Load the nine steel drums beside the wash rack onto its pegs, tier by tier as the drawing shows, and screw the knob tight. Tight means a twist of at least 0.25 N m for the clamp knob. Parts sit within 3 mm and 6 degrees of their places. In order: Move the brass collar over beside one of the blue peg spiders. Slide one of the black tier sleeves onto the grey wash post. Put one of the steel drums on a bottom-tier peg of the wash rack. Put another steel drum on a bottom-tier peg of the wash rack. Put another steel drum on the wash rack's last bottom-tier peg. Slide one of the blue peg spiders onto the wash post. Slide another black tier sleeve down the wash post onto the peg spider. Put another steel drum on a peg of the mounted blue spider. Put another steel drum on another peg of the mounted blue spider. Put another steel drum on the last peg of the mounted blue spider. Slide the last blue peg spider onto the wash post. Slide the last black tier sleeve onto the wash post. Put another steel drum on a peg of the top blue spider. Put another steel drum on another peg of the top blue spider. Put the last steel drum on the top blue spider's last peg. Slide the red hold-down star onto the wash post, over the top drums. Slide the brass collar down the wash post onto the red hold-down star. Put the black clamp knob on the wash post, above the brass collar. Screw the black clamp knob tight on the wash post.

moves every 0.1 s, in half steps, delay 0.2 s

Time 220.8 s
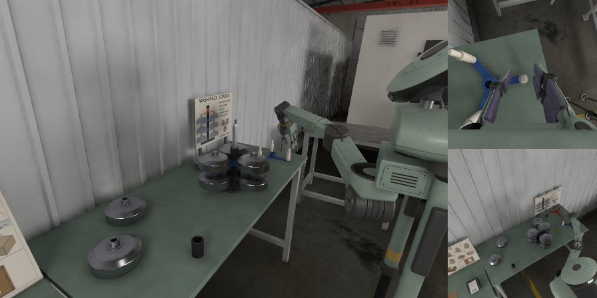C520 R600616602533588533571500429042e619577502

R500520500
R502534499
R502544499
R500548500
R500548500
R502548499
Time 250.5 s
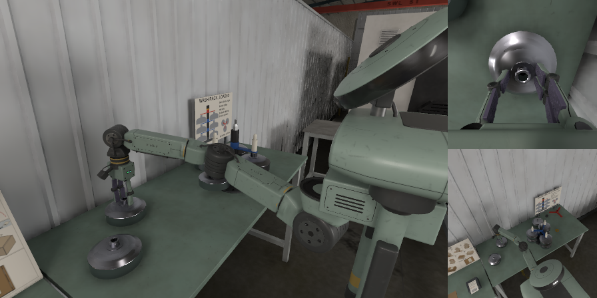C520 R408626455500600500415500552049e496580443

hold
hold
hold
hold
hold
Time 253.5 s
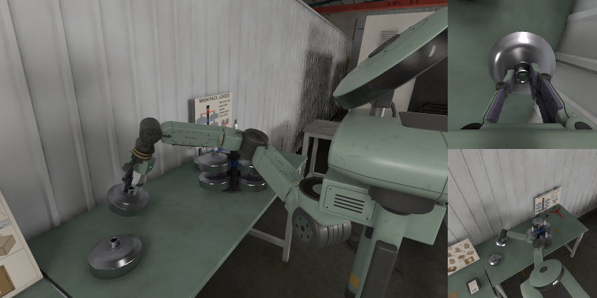C520 R416613452462592511412460526028e527573464

hold
hold
hold
R503486498
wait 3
R510482500502502503500
R517472503502504503500
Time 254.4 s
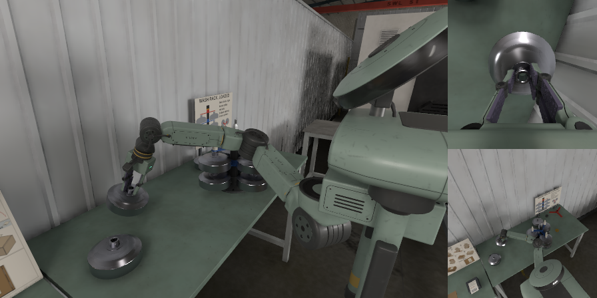C520 R416613452462592511412460526028e527573464

R531452506499508503500
R543438510499512503500e528480505
R555420514501516502500e533482506
R563410518501518502500e533486506
R568404519501520502500e535484505
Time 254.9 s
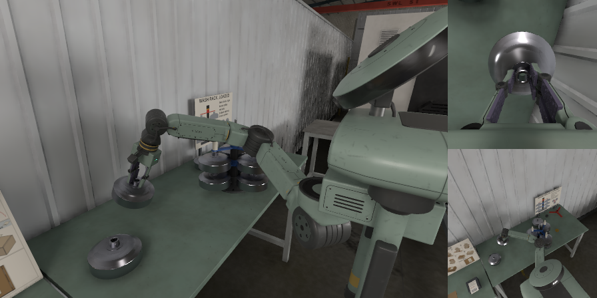C520 R423604454462591514414460532028e531570465

R571402520502522503500
R571402520502522503500
R570404518501520502500
R571406522501520502500
R574408525502522503500
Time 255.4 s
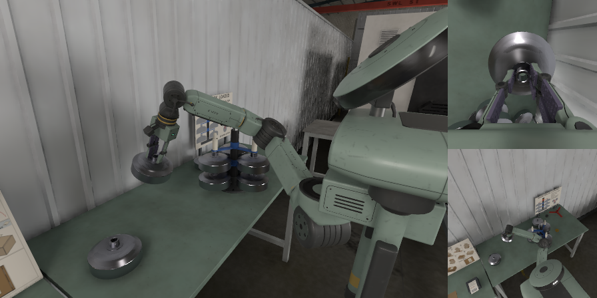C520 R439583459465591520421459546028e541563466

R577414532502522503500
R579420538501522502500
R582430551501524502500
R584442557501524502500
R586456567501524502500
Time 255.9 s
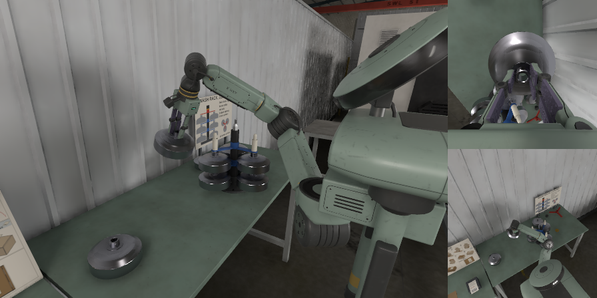C520 R460561468470591527433460562028e553553462

R583470572501522502500
R580482579503522501500
R577488578503520501500
R572494574501520502500e540516509
R563502568501518502500e530528516
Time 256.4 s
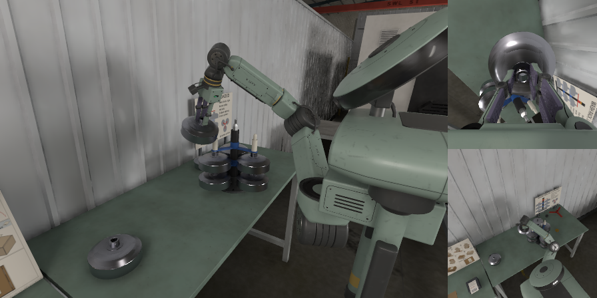C520 R480554485475591532446459574028e568551462

R540520555501512502500e520528515
R520532540503506501500e518526512
R506530523e513518508
R500518510
R498504501
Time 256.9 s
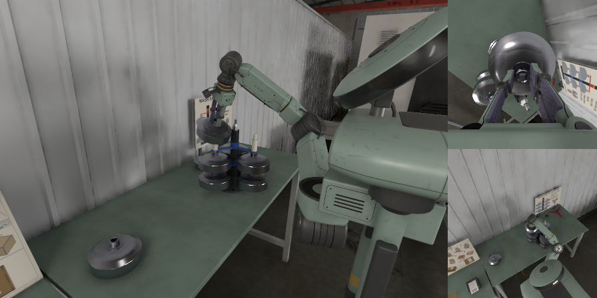C520 R493560503480591536456459580028e576558465

hold
hold
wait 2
R502492499502502499500
R501496502499502498500
R500502507496500498500
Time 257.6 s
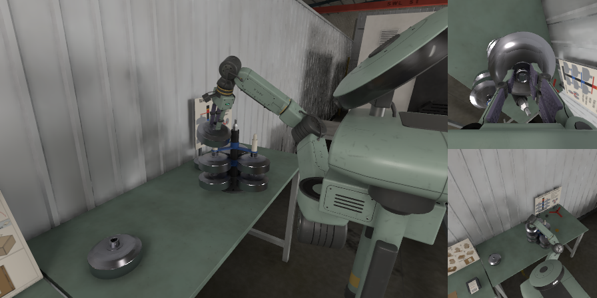C520 R492563504480591535456459580028e577560466

R501506509493500497500
R501508512491500494500
R500506510488500493500
R499504506488502493500
R499500503488502493500
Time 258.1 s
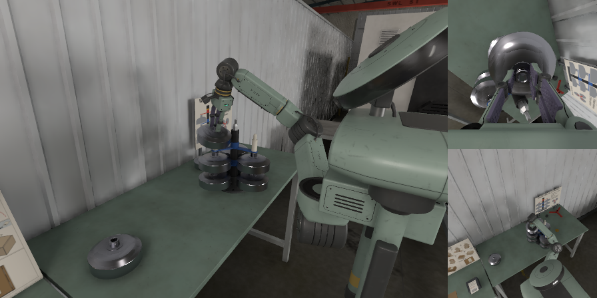C520 R492567506484594530455467583028e573560467

R499498503487500492500
R498498504487500492500
R498500501488500493500e474486493
R500500500488500493500e481480489
R502502499489500495500e485478488
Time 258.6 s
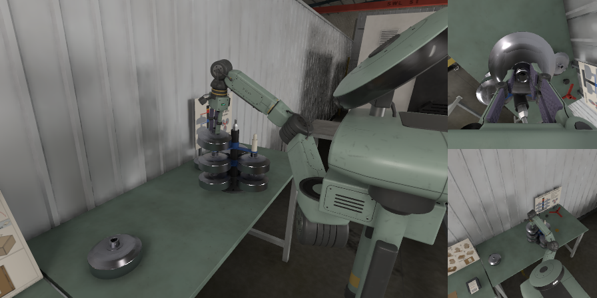C520 R491570508492598516454482587028e565560467

R500504500489500495500e483482490
R501508502491500494500e484488491
R502506499491500494500e484490491
R503504498493500497500e491492494
R502498499496500498500e494496494
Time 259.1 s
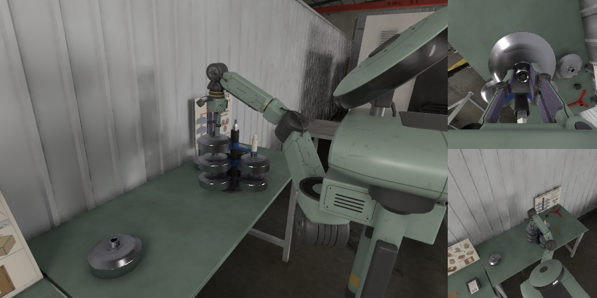C520 R491574509498600505453495588028e560556465

Re495496496
hold
hold
R502490499501500502500
hold
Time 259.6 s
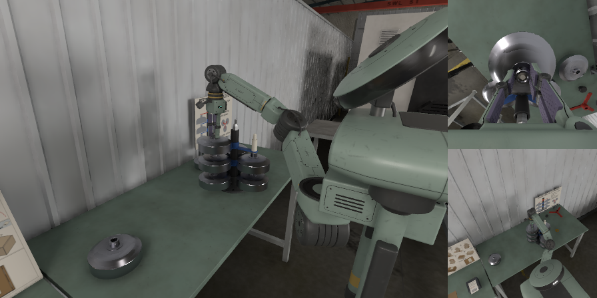C520 R491575509500600501453499588028e559556465

hold
hold
R502490499503500501500
hold
hold
